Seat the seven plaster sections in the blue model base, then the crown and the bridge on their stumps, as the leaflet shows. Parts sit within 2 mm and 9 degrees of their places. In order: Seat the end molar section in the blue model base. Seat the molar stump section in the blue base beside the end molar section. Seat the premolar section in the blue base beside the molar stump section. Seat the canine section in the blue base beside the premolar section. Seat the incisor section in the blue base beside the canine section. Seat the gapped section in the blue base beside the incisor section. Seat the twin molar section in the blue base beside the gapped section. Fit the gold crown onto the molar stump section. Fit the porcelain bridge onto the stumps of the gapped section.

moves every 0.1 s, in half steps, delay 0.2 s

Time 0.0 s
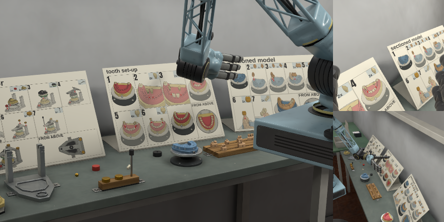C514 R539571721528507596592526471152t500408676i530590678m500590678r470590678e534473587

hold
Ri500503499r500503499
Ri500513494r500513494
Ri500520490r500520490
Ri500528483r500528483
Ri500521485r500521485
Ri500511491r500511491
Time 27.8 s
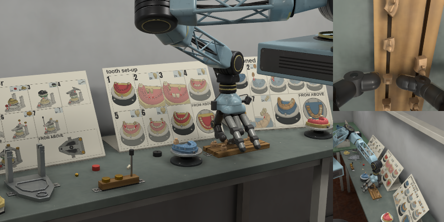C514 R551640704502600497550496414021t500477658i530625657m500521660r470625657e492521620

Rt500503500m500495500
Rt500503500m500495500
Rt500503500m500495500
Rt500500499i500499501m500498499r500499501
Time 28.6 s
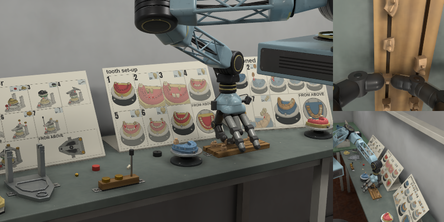C514 R551640704502600497550496414008t500482658i530622659m500513660r470622659e492521620

Ri500492506r500492506
Ri500492505r500492505
Ri500492505r500492505
R500498500i500492505r500492505
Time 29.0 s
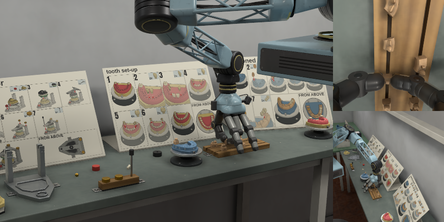C514 R551640704502600497550496414008t500482658i530611667m500513660r470611667e492521620

R500492500i500492505r500492505
R500482500500502500500i500492505r500492505
R500468500500510500500i500491504r500491504
R498458499500518500500
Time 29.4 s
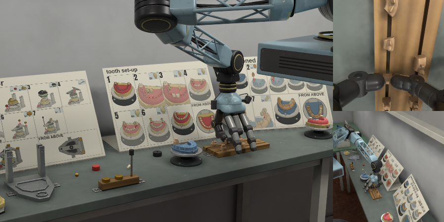C514 R551638704502600497550496413008t500482658i530601673m500513660r470601673e492519620

R495452496500526500500
R489450491500534500500e500452484
R477460481500536500500
R465472470500534500500
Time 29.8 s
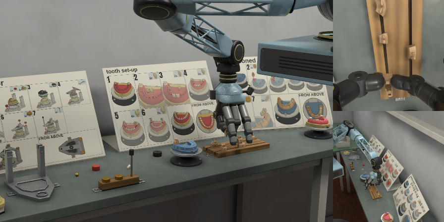C514 R550628703501600497532497405008t500482658i530595676m500513660r470595676e492509618

R457482461500534500500
R454486458498536499500e504466444
R451488459498536499500
R450488457500534500500
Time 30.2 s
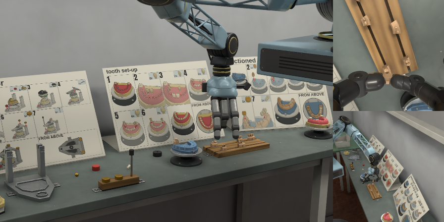C514 R543624696500600497510497401008t500482658i530595676m500513660r470595676e492502611

R450486457500534500500
R452486457500534500500e513466449
R451488459500534500500e512470446
R451490459500534500500e514470450
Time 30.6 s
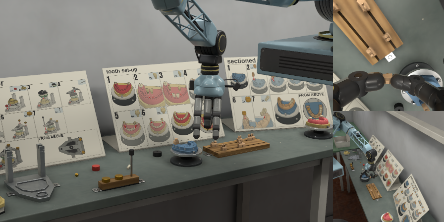C514 R531620686499600497480497402008t500482658i530595676m500513660r470595676e494492596

R450492457497534500500e513470452
R452494457497536500500
R452494457499536502500
R452496457499534502500
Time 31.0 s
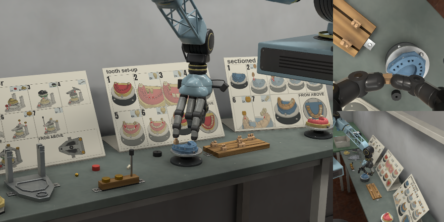C514 R520619677498600496454496411008t500482658i530595676m500513660r470595676e497486586

R454500458498534499500e515486458
R459506465498534499500
R472518478499528502500
R487528490499520502500
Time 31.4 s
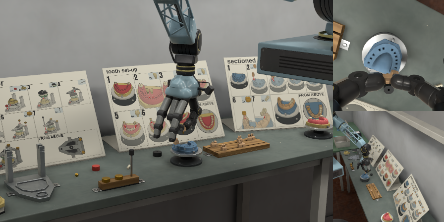C514 R511619669497600496435496424008t500482658i530595676m500513660r470595676e500482579

R497530498499510502500
R500524500
R500514500500500500500
hold
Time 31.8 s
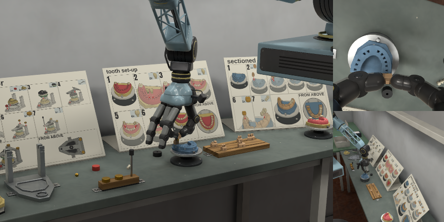C514 R508625666496600496426495433008t500482658i530595676m500513660r470595676e499485578

hold
hold
R502500501501500498500
R502502501504502495500
hold
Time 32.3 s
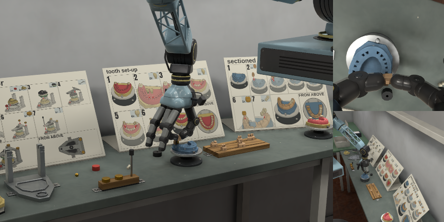C514 R508625666497600496426495433008t500482658i530595676m500513660r470595676e499486578

R500504500
R500504503
R500504503e498510499
R499508502
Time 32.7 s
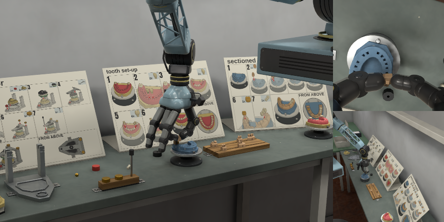C514 R508626667499600498425498433008t500482658i530595676m500513660r470595676e499487577

R500510500
R500506500
hold
hold
